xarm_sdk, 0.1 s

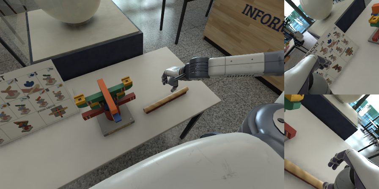R 436 -357 893, 0 0 -100, 100 3 0, 40, tips 15 19 125, 23 75 126, 7 74 125, -10 40 66, -21 39 60. L 430 350 1044, 0 0 -100, -94 34 0, 96, tips 15 12 123, 21 -106 124, 4 -106 125, -13 -107 122, -28 -104 102. Base. Camera 114 -34 1435, 51 -27 -82, -47 -88 0
right.set_servo_cartesian([435.7, -357.3, 892.9, -180.0, -0.2, 92.0])
right.set_gripper_position(356)
right.move_thumb(15.2, 19.4, 124.7)
right.move_index(23.4, 74.8, 126.0)
right.move_middle(6.5, 74.4, 125.4)
right.move_ring(-9.9, 40.2, 66.1)
right.move_little(-21.4, 39.2, 59.6)
left.set_servo_cartesian([430.0, 350.1, 1044.4, -179.9, 0.2, -109.7])
left.set_gripper_position(850)
left.move_thumb(15.1, 12.0, 123.1)
left.move_index(21.1, -105.7, 124.2)
left.move_middle(4.0, -106.2, 125.3)
left.move_ring(-12.5, -106.9, 121.5)
left.move_little(-28.2, -104.4, 102.2)
base.move(0.0, 0.0, 0.0)

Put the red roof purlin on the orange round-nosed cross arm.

right.set_servo_cartesian([434.7, -364.0, 838.4, -180.0, -0.2, 92.5])
right.set_gripper_position(358)
right.move_thumb(15.3, 19.1, 124.8)
right.move_ring(-9.9, 40.2, 65.9)
right.move_little(-21.1, 39.2, 59.7)
left.set_servo_cartesian([430.2, 350.0, 1044.3, -179.9, 0.2, -109.7])
base.move(0.0, -0.1, 0.0)
